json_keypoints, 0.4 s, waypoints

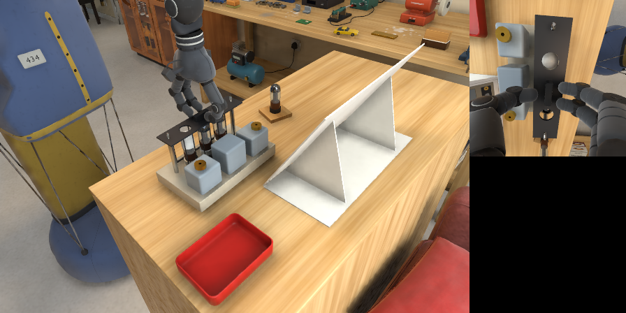R 728 41 154, 0 0 -100, -99 13 0, 32, tips 0 -28 159, 15 27 160, -15 26 160. Camera 1226 -464 593, -48 60 -63, 81 58 -7
{"arm": {"points": [728.9, 41.0, 273.8, 754.1, 37.4, 153.6, 702.6, 44.3, 153.9], "thumb": [0.0, -28.1, 158.6], "index": [15.2, 26.7, 160.2], "middle": [-15.2, 26.0, 160.2]}}

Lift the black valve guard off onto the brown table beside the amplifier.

{"arm": {"points": [728.0, 41.0, 270.9, 753.5, 37.8, 150.8, 701.5, 44.6, 151.0], "thumb": [0.0, -28.4, 158.7], "index": [15.2, 26.9, 160.3], "middle": [-15.2, 26.2, 160.3]}}
